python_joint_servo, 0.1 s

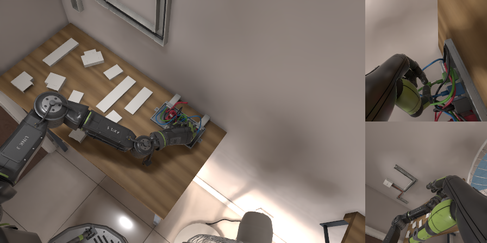R joints -6 69 40 139 -55 41 -108, 307 -169 384, -11 99 -1, 99 11 -1, 96, tips 15 -12 123, 21 106 124, 4 106 125, -13 107 122, -28 104 102. L joints 83 37 -106 90 -4 -47 30, 683 190 73, 77 51 -38, -57 82 -7, 0, tips 18 -38 107, 19 -54 109, 6 -45 62, -10 -43 56, -22 -42 51. Torso joints 397. Base. Camera 321 -88 1043, 33 27 -90, 80 -59 11
right.servo_j([-0.104, 1.205, 0.699, 2.426, -0.960, 0.716, -1.892])
right.gripper.move(0.096)
right.move_thumb(0.015, -0.012, 0.123)
right.move_index(0.021, 0.106, 0.124)
right.move_middle(0.004, 0.106, 0.125)
right.move_ring(-0.013, 0.107, 0.122)
right.move_little(-0.028, 0.104, 0.102)
left.servo_j([1.444, 0.647, -1.843, 1.572, -0.061, -0.828, 0.527])
left.gripper.move(0.000)
left.move_thumb(0.018, -0.038, 0.107)
left.move_index(0.019, -0.054, 0.109)
left.move_middle(0.006, -0.045, 0.062)
left.move_ring(-0.010, -0.043, 0.056)
left.move_little(-0.022, -0.042, 0.051)
torso.move(0.397)
base.move(0.000, 0.000, 0.000)

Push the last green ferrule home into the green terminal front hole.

left.servo_j([1.414, 0.637, -1.837, 1.561, -0.133, -0.851, 0.550])
left.move_thumb(0.020, -0.053, 0.098)
left.move_index(0.022, -0.039, 0.099)
left.move_ring(-0.011, -0.043, 0.056)
left.move_little(-0.022, -0.042, 0.050)
